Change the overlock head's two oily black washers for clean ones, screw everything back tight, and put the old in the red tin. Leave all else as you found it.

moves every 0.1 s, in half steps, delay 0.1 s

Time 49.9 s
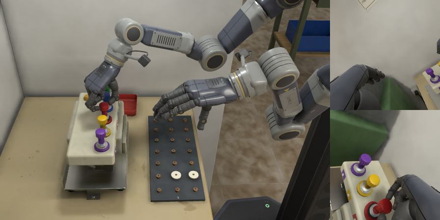C538 R460668466500600500420500440017t518524607i517569608m507543567r490540559l478540554e543648514 L512631411453588493587547513096t515512623i521394624m504394625r487393622l472396602e589661447

R504498500502608500500m500500506r500500504
R502498498500610502500r500501503
R502498500500610502500t500505500i501495500m500500503r500500504l501499503
R502496500502610500500
R504496500502590500500
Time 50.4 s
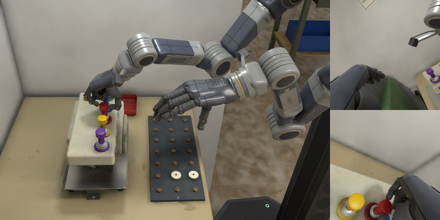C538 R460669465500600499412500548015t517525607i517567608m507543574r490540565l479540558e542641496 L512631411453588493587547513096t515512623i521394624m504394625r487393622l472396602e589661447

R504496500502556500500t500499500i500500499
R504498502502528500500t500501499i500498499m500500499r500501499l500500499
R504498502500510500500t500503498i500496498m500500497r500500497l500500497
Rt501506498i501494498
Rt501506498i501494498m500500497r500500497
